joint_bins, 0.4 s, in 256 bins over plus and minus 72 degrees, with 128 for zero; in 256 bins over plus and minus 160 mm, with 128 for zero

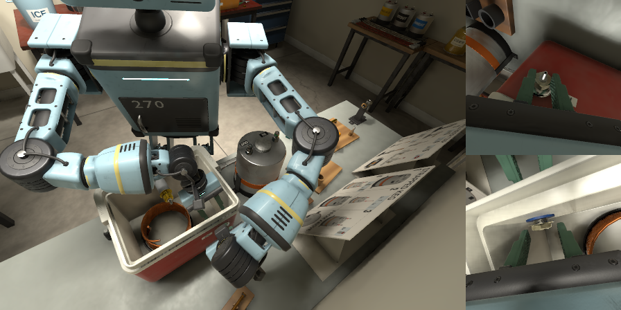R joints 99 2 -97 102 59 -67 80, 388 147 903, 22 37 -90, 46 -85 -24, 45. L joints 107 27 -107 74 118 -96 -103, 456 183 900, -57 -1 -82, 45 -84 -30, 25. Torso joints 457. Base. Camera 703 146 1542, -64 9 -76, 7 100 6

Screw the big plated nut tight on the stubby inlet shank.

129 125 127 126 129 124 128 104 128 123 126 122 128 122 131 28 128 128 128 128
